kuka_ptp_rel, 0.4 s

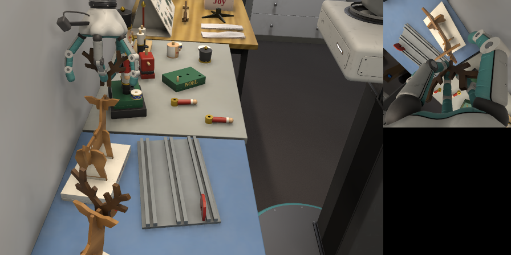R joints -10 48 77 19 55 90, 687 174 223, -3 26 -96, -2 -96 -26, 5, tips 0 -6 145, 70 -23 147, 7 10 144, -7 10 144, -70 -23 147. Torso joints 799. Base. Camera 454 952 637, 3 -82 -57, -100 -8 6

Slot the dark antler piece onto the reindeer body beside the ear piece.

PTP_REL {A1 -0.17, A2 2.08, A3 -1.47, A4 0.22, A5 -0.52, A6 0.45}
GRIP(0.0)
